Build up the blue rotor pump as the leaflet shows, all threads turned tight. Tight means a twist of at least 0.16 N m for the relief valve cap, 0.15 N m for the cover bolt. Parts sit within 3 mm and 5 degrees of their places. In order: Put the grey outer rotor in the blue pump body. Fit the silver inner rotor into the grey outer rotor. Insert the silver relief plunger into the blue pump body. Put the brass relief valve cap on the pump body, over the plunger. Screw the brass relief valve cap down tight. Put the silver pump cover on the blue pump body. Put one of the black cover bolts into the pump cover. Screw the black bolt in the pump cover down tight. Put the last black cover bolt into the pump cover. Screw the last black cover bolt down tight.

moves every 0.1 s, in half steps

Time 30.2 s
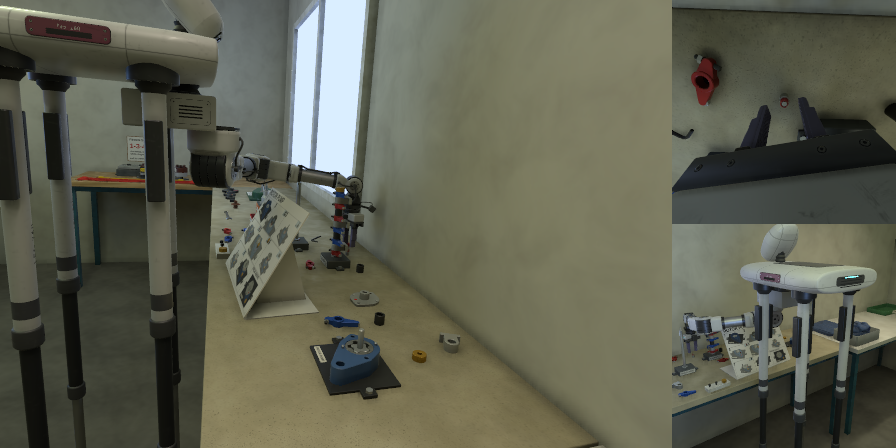C513 R514609622500600500553500415040e427537605

R498526499e502510499
R499512502e504498499
hold
hold
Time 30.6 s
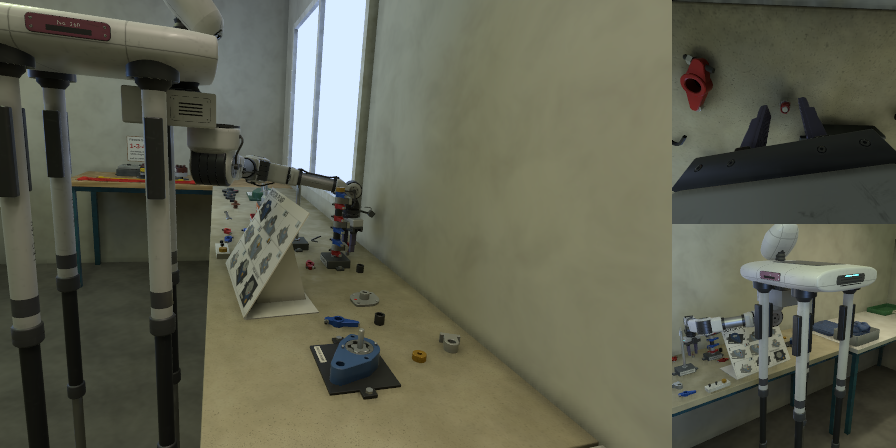C513 R514612622500600500553500415040e427538605

hold
hold
R500498500500500500492
hold
hold
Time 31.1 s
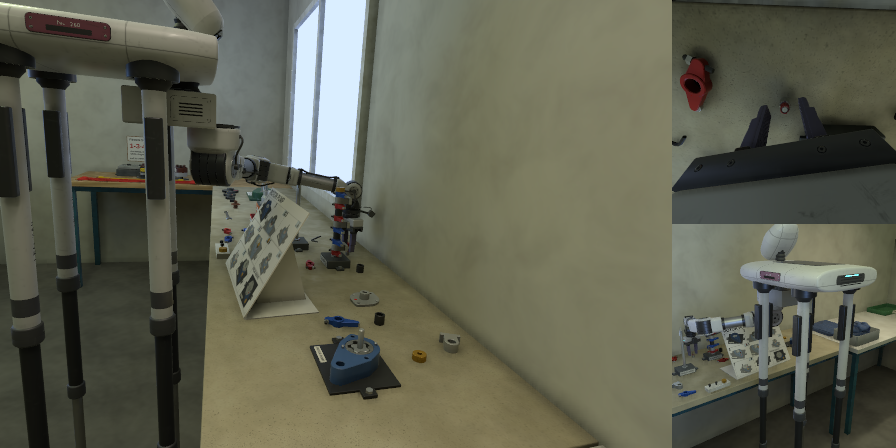C513 R514612622500600500553500415040e427538605

hold
R500500500500500500492
R500500500500500500492
R500500500500500500492
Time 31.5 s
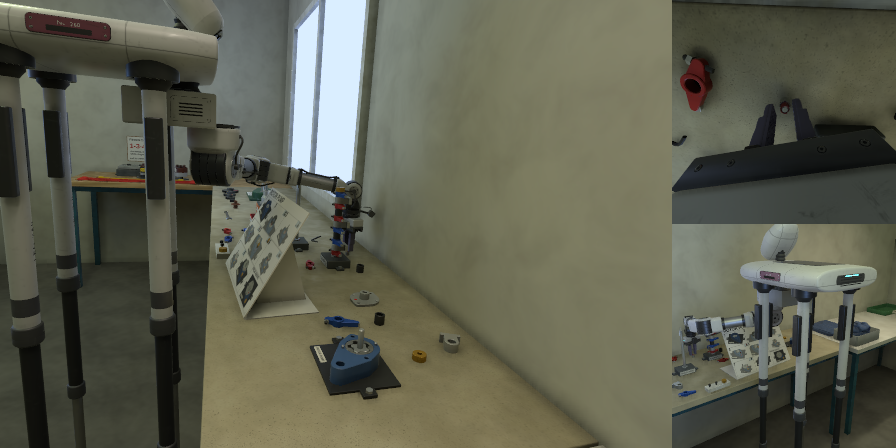C513 R514612622500600500553500415019e427538605

R500500500500500500492
R500500500500500500492
R500500500500500500493
R500500500500500500495
